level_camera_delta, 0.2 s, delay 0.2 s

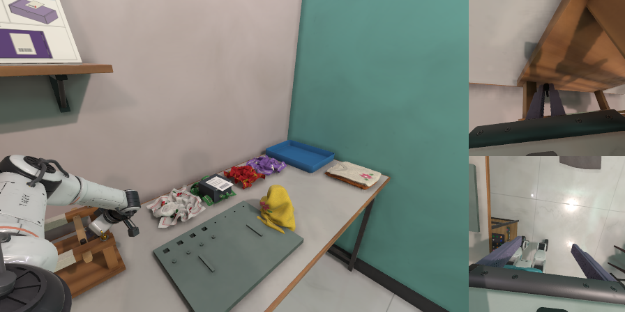R 356 198 27, 0 100 0, 66 0 -75, 128. L -511 563 589, -74 65 18, -24 0 -97, 13. Base. Head 49 24. Camera 614, 0 41 91, 100 0 0

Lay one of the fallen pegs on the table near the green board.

R500500500 L527477494500500500487 B500500500
